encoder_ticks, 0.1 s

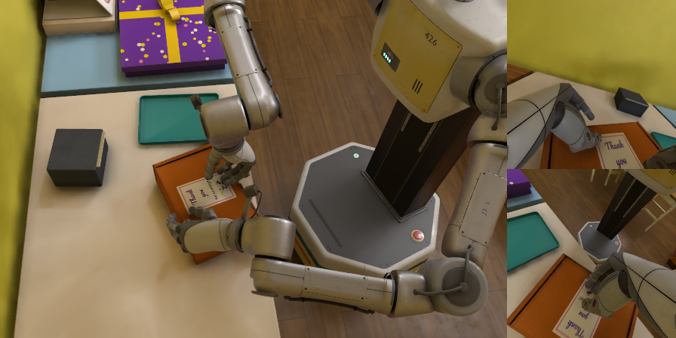R joints 97 27 -83 88 108 -88 -100, 626 16 106, 46 -9 -88, -89 -3 -46, 20, tips 16 34 134, 25 70 136, 6 69 136, -11 68 131. L joints 52 48 -48 81 -94 31 -136, 729 70 92, 2 -79 -61, -100 1 -5, 15, tips 15 -29 134, 16 -73 135, 7 -47 80, -11 -44 71. Torso joints 619. Base. Camera 871 544 1016, -30 -46 -84, -88 47 5
3151,2356,1107,3054,3276,1041,911,20,16,34,134,25,70,136,6,69,136,-11,68,131,2636,2595,1503,2974,975,2397,496,15,15,-29,134,16,-73,135,7,-47,80,-11,-44,71,619,0,0,2048

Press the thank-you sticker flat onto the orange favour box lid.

3179,2281,1086,2906,3274,986,848,19,15,34,134,25,68,136,7,68,136,-11,68,131,2633,2593,1502,2971,972,2393,490,16,15,-27,134,16,-72,135,7,-47,80,-11,-44,71,619,0,0,2048
